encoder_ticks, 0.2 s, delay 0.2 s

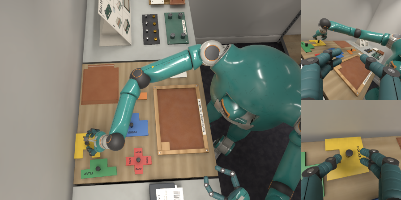R joints 81 52 -53 68 -145 94 -14, 668 -421 66, 27 -59 -76, -77 -60 20, 40, tips 0 -29 145, 12 28 147, -12 28 147. L joints 51 27 8 103 -69 88 -116, 453 75 257, -13 -99 -7, -94 10 32, 40, tips 0 29 145, 12 -28 146, -12 -28 146. Torso joints 435. Base. Camera 701 -30 1158, -32 -27 -91, -67 74 2
2964,2644,1444,2821,399,3118,1889,40,0,-29,145,12,28,147,-12,28,147,2631,2358,2138,3221,1266,3045,732,40,0,29,145,12,-28,146,-12,-28,146,435,0,0,2048

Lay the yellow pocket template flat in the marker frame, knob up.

2955,2626,1435,2769,389,3071,1882,29,0,-24,145,12,22,147,-12,22,147,2631,2358,2138,3221,1266,3045,732,39,0,29,145,12,-28,147,-12,-28,147,435,0,0,2048
